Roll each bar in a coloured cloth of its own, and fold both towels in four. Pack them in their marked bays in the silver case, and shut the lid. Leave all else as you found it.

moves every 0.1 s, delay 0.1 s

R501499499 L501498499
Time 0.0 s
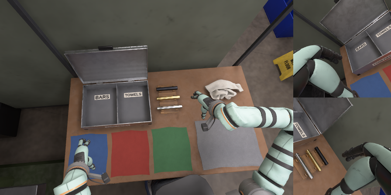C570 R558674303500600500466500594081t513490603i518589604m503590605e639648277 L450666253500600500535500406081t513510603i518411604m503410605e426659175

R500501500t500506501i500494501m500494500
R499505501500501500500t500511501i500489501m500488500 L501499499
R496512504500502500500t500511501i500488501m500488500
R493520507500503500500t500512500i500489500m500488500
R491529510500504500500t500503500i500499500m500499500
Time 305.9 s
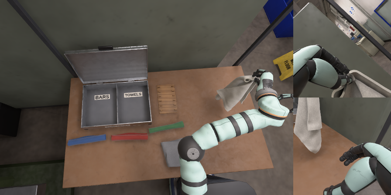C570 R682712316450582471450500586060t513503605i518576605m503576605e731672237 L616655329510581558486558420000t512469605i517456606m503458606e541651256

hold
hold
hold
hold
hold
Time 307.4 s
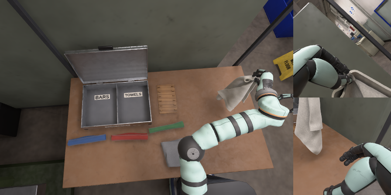C570 R682712316450582471450500586060t513503605i518576605m503576605e731672237 L616655329510581558486558420000t512469605i517456606m503458606e541651256

hold
hold
hold
hold
hold
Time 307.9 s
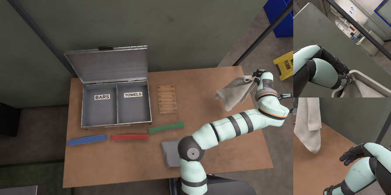C570 R682712316450582471450500586060t513503605i518576605m503576605e731672237 L616655329510581558486558420000t512469605i517456606m503458606e541651256

hold
hold
hold
hold
hold
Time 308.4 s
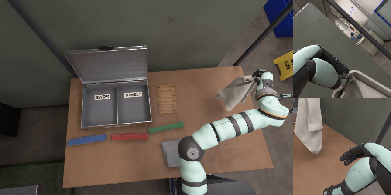C570 R682712316450582471450500586060t513503605i518576605m503576605e731672237 L616655329510581558486558420000t512469605i517456606m503458606e541651256

hold
hold
hold
hold
hold
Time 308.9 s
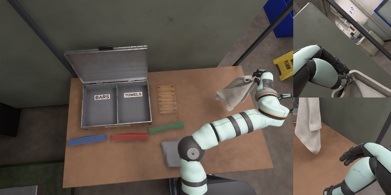C570 R682712316450582471450500586060t513503605i518576605m503576605e731672237 L616655329510581558486558420000t512469605i517456606m503458606e541651256

hold
hold
hold
hold
hold
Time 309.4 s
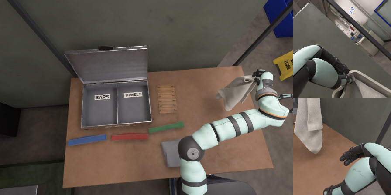C570 R682712316450582471450500586060t513503605i518576605m503576605e731672237 L616655329510581558486558420000t512469605i517456606m503458606e541651256

hold
hold
hold
hold
hold
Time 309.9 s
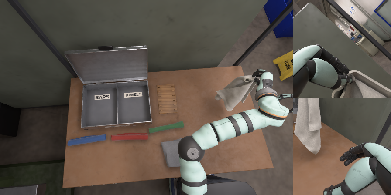C570 R682712316450582471450500586060t513503605i518576605m503576605e731672237 L616655329510581558486558420000t512469605i517456606m503458606e541651256

hold
hold
hold
hold
hold
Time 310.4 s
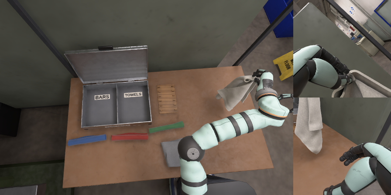C570 R682712316450582471450500586060t513503605i518576605m503576605e731672237 L616655329510581558486558420000t512469605i517456606m503458606e541651256

hold
hold
hold
hold
hold
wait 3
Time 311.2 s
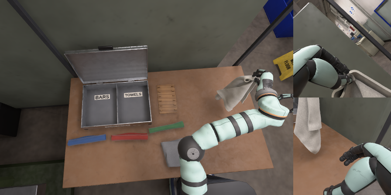C570 R682712316450582471450500586060t513503605i518576605m503576605e731672237 L616655329510581558486558420000t512469605i517456606m503458606e541651256

hold
hold
hold
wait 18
R498498498501499499500t500503500i500496500m500496500
R496498497504499498500t500504500m500495500e501506499
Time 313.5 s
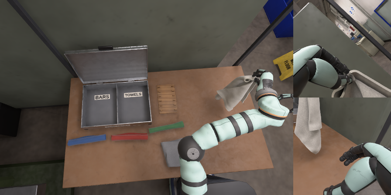C570 R682712316451582471450500586060t513503605i518576605m503576605e731672237 L616655329510581558486558420000t512469605i517456606m503458606e541651256

R493497496507498496500i500496500m500495500e503507496
R491497495510497495500t500504500i500496500m500495500e503502495
R489497495512496494500t500504500i500496500
R487497494514495493500
R487497493515495492500t500503500i500498500m500498500
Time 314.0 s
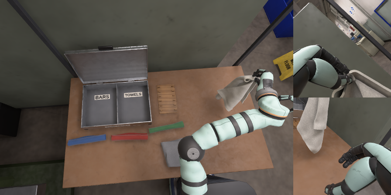C570 R678712315460590484444490582048t513508605i518569605m503569605e733672234 L616654329510581558486558420000t512469605i517456606m503458606e541651256

R487497494515495492500t501512499i500492499m500495499
R487497494515495492500t500501500i500498500m500499500
R487497494515495492500i500501500m500501500
R487498494515495493500
R488498493515495493500i500503500
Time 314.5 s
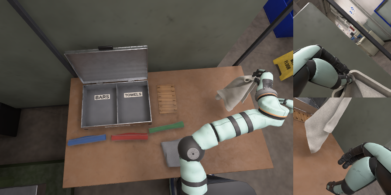C570 R673712313474596506435478573040t513513605i518565605m503566605e735670230 L616655329510581558486558420000t512469605i517456606m503458606e541651256

R487498493514495492500
R487498494514495492500
R487498494515495492500
R487499493515495492500
R487499493515494492500
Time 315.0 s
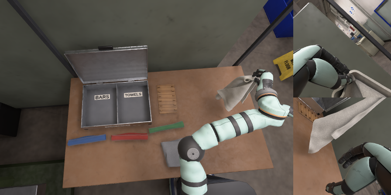C570 R666711311487593534424469557045t513511605i518568605m503568605e736668227 L615655329510581558486558420000t512469605i517456606m503458606e541651256

R487499494515494492500
R488499494515495493500
R487499493515495493500
R487499493515495492500
R488499494515495492500
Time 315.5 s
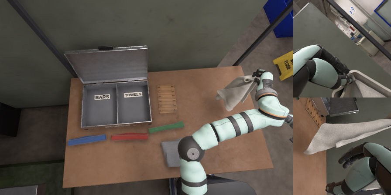C570 R660711308495581558414467539045t513511605i518568605m503568605e736670227 L616655329510581558486558420000t512469605i517456606m503458606e541651256

R488499494515495492500
R488499494515495492500
R487499495515495492500
R486499496515495492500e497516508
R485499498515495492500e497517509
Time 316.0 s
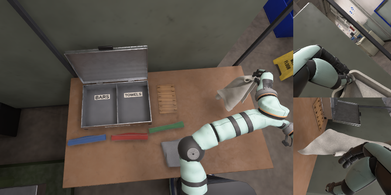C570 R653711307499562579406472521045t513511605i518568605m503568605e736677228 L616655329510581558486558420000t512469605i517456606m503458606e541651256

R483499499515495493500e495520511
R482500499515495493500
R482500500515495492500
R482499500515495492500
R482499500515495492500
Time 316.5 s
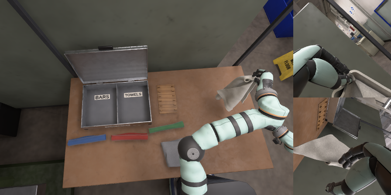C570 R644711307498537593402482505045t513511605i518568605m503568605e734688234 L616655329510581558486558420000t512469605i517456606m503458606e541651256

R482500501515495492500
R483500501515495493500
R484500500513496494500
R487499500511496494500
R491499500508497495500
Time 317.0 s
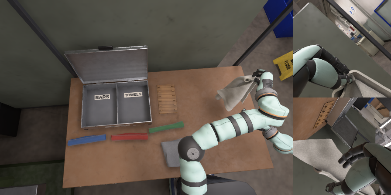C570 R635711309493511599400496493045t513511605i518568605m503568605e729698239 L616655329510581558486558420000t512469605i517456606m503458606e541651256

R494499499505498497500
R496498499
hold
hold
hold
R499498500
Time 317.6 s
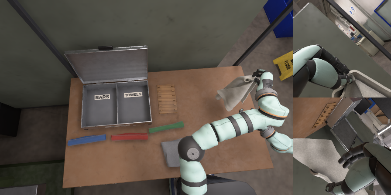C570 R633710309491506599400500491045t513511605i518568605m503568605e727700240 L616655329510581558486559420000t512469605i517456606m503458606e541651256

R499499502
R499499505
R499499508
R498500510
R498500512
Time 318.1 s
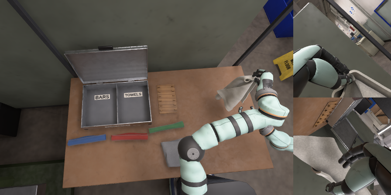C570 R633711312491505599400500491045t513511605i518568605m503568605e727700241 L616655329510581558486558420000t512469605i517456606m503458606e541651256

R498499514
R498499514
R498500513
R498500513
R498500511
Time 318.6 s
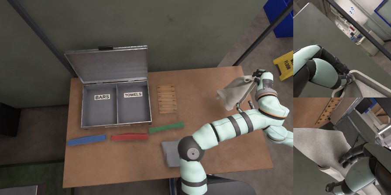C570 R632712321491506599400500491045t513511605i518568605m503568605e724701244 L616655329510581558486558420000t512469605i517456606m503458606e541651256

R499500508
R499499505
R499498503
hold
hold
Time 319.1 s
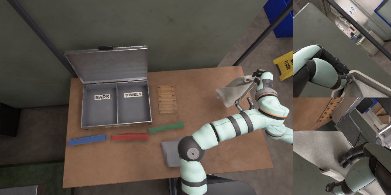C570 R632712325491506599400500491045t513511605i518568605m503568605e722702246 L616655329510581558486558420000t512469605i517456606m503458606e541651256

hold
hold
hold
hold
hold
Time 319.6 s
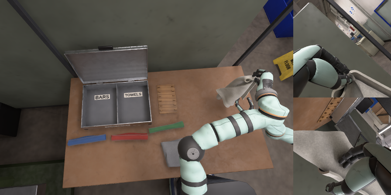C570 R632712325491506599400500491045t513511605i518568605m503568605e722702246 L616655329510581558486558420000t512469605i517456606m503458606e541651256

hold
hold
hold
hold
hold
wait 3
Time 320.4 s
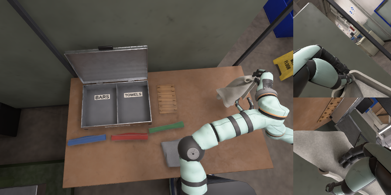C570 R632712325491506599400500491045t513511605i518568605m503568605e722702246 L616655329510581558486558420000t512469605i517456606m503458606e541651256

Rt500501500i500499500m500499500
Rt500507500i500493500m500495500
Rt500510500i500490500
Rt500505500i500495500m500495500
Rt500505500i500495500m500495500
Rt500503500m500495500
Rt500506498i500496499m500499499
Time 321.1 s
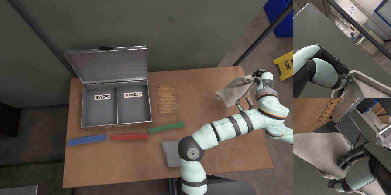C570 R632712325491506599400500491029t513518605i518560605m503561605e722702246 L616655329510581558486558420000t512469605i517456606m503458606e541651256

Rt500501500i500499500m500499500
Rt500501500m500499500
R499498500t500498501m500500501
Rm500499500
R500499500t500500499m500499500
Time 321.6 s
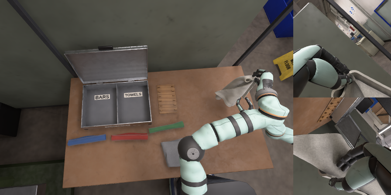C570 R632712325491506599400500491025t513521605i518558605m503559605e722702247 L616655329510581558486558420000t512469605i517456606m503458606e541651256

R500499501t500501500
R500499501
R499499501
R499499501
R500498501
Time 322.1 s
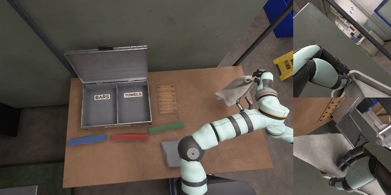C570 R632712326491506599400500491024t513521605i518558605m503558605e721702247 L616655329510581558486558420000t512469605i517456606m503458606e541651256

R500498500
R500499500
hold
R499498500
hold
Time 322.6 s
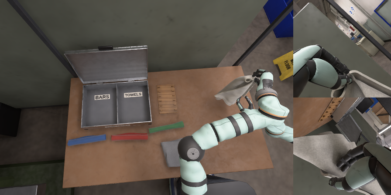C570 R633712327491506599400500491024t513521605i518558605m503558605e721702247 L616655329510581558486558420000t512469605i517456606m503458606e541651256

hold
hold
hold
hold
hold
hold
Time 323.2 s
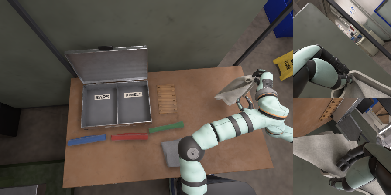C570 R633712327491506599400500491024t513521605i518558605m503558605e721702247 L616655329510581558486558420000t512469605i517456606m503458606e541651256

hold
hold
hold
R500498498
R501498498
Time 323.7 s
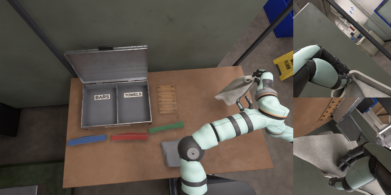C570 R633712327491506599400500491024t513521605i518558605m503558605e721702247 L616655329510581558486558420000t512469605i517456606m503458606e541651256

R501499499
R501499499
R502498499
R502498499
R502498499
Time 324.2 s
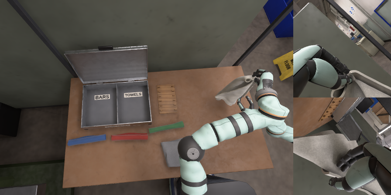C570 R634712327491506599400500491024t513521605i518558605m503558605e722702246 L616655329510581558486558420000t512469605i517456606m503458606e541651256

R503498499
hold
R502498498
hold
R500498499
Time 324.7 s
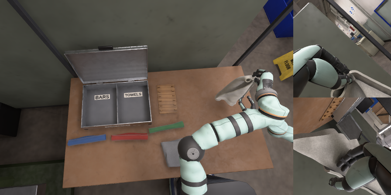C570 R636712327491506599400500491024t513521605i518558605m503558605e723702245 L616655329510581558486558420000t512469605i517456606m503458606e541651256

R500498499
hold
hold
hold
hold
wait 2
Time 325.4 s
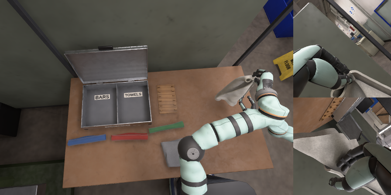C570 R636712327491506599400500491024t513521605i518558605m503558605e723701245 L616655329510581558486558420000t512469605i517456606m503458606e541651256

hold
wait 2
Rt500498500i500502500m500502500
R499499499500498500500t500495500i500504500m500504500
R499498498499496500500t500496500
R499498498499495499500i500502500
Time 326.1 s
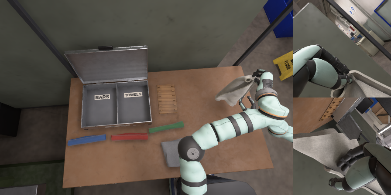C570 R636712327489506599401500489027t513520605i518560605m503560605e723702245 L615655329510581558486558420000t512469605i517456606m503458606e541651256

R499498498499493499500
R499498498498491499500
R499498499498491499500
R498498499498491499500
R498498499498491499500
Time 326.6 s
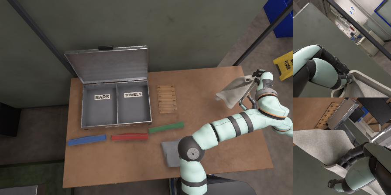C570 R635712327476509597403501476032t513518605i518562605m503562605e724697245 L616655329510581558486559420000t512469605i517456606m503458606e541651256

R498497498498491499500
R499498498497491499500
R499498499498491499500
R498498499498491499500
R498497498498491499500
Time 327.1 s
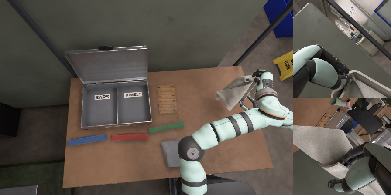C570 R634712327460513591409501459032t513517605i518562605m503562605e724693246 L616654329510581558486559420000t512469605i517456606m503458606e541651256

R499497498498491499500
R499498499498491499500
R498498499498491499500
R498498499498492499500
R498498499498493499500
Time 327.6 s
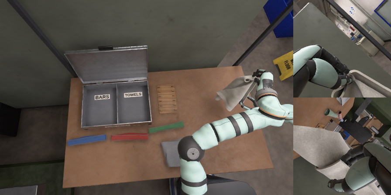C570 R634712326445518582417501444032t513517605i518562605m503562605e722690249 L616655329510581558486559420000t512469605i517456606m503458606e541651256

R498497498498494499500
R499498498499495499500
R499498499
R499498499500499500500
hold
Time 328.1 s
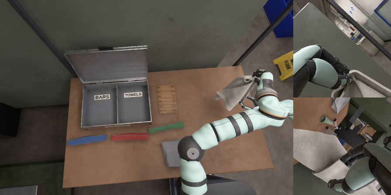C570 R633712326437520575423500436032t513517605i518562605m503562605e721689251 L616655329510581558486558420000t512469605i517456606m503458606e541651256

hold
hold
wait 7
R498498498t500506500i500495500m500495500
R497498498
R497498498t500506500i500495500m500495500
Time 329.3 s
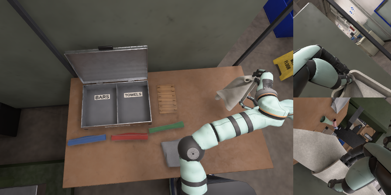C570 R633712326437520575424500436030t513518605i518561605m503561605e721689251 L616655329510581558486558420000t512469605i517456606m503458606e541651256

R497499498t500505500i500494500m500495500
R497499498t500505500i500495500m500495500
R497498498t500505500i500494500m500495500
Rt500505500i500494500m500495500
R497498498t500505500i500494500m500495500
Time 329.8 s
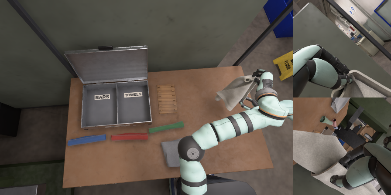C570 R632712326437520575424500436013t513527605i518552606m503553605e720689251 L616655329510581558486558420000t512469605i517456606m503458606e541651256

Rt500505500i500494500m500495500
R497499498t500505500i500494500m500495500
Rt500506500i500494500m500495500
Rt500507500i500493498m500494500
Rt500508499i500492498m500494500
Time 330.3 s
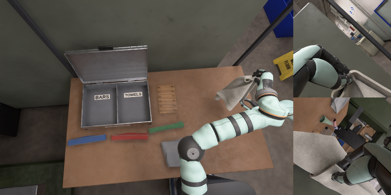C570 R631712325437520575424500436002t513532605i518546606m503547606e720689251 L616655329510581558486558420000t512469605i517456606m503458606e541651256

Rt500504498i500497499m500493499
Rt500514496i499492497m501494497
Rt502529490i498484493m501490495
Rt504541481i497478488m501487492
Rt505543478i497476487m501486492
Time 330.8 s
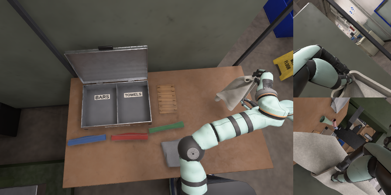C570 R631712325437520575424500436000t513531606i518542606m503543607e720689251 L616655329510581558486558420000t512469605i517456606m503458606e541651256

Ri498475486
hold
hold
hold
hold
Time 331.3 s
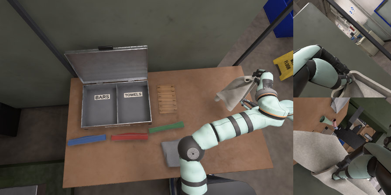C570 R631712325437520575424500435000t513533606i518543606m504544607e720689251 L616655329510581558486558420000t512469605i517456606m503458606e541651256

hold
hold
hold
hold
hold
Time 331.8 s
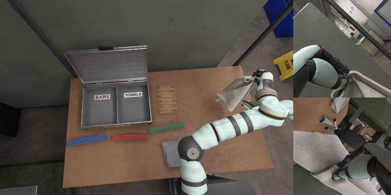C570 R631712325437520575424500435000t513533606i518544606m504544607e720689251 L616655329510581558486558420000t512469605i517456606m503458606e541651256

hold
hold
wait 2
R500497499500502499500
R500497499500504499500 L498499498
R500496499500507500500 L497499498
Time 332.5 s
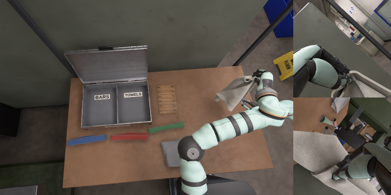C570 R631712325438521575423500436000t513533606i518544606m504544607e720689251 L616655329510581558486558420000t512469605i517456606m503458606e541651256

R500495499501509501500 L495500498
R500494499501512500500 L494500498
R500494499501515500500 L494500498500501500500
R501493500501515500500 L494501498
R501493500500515500500 L494501498499501500500
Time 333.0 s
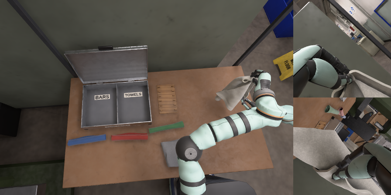C570 R632710326454520587412501453000t513533606i518543606m504544607e723687248 L614655329510581558485559420000t512469605i517456606m503458606e539652256

R500494500501515500500 L494501498
R500494500501515500500 L494501498
R500494500501515500500 L494500498
R501493500501515500500 L494500498500501500500
R501493500501515501500 L494501498
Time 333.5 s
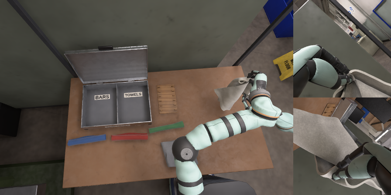C570 R634708327480519596402501480000t513533606i518543606m504544607e723682249 L611657329511582557485558420000t512469605i517456606m503458606e536653256

R500494501501515500500 L494501498
R500491501501516500500 L492503498499501500500
R501487500500515500500e491492509 L490505497
R502482500495512501500e492482507 L488508496499502500500i498524487
R503476500490509503500 L486511496498503501500
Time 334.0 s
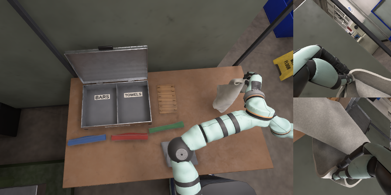C570 R635704328506518598400500506000t513533606i518543606m504544607e720680252 L608659328511582556483557420000t512469605i517456606m503458606e532654256

R503471500488507504500 L484514495497504501500
R504468500487506505500 L482516494497504501500
R505467500487506505500 L481517494498503501500
R504467500487506505500 L481518494498503501500
R504467500487506505500 L481518494497504501500
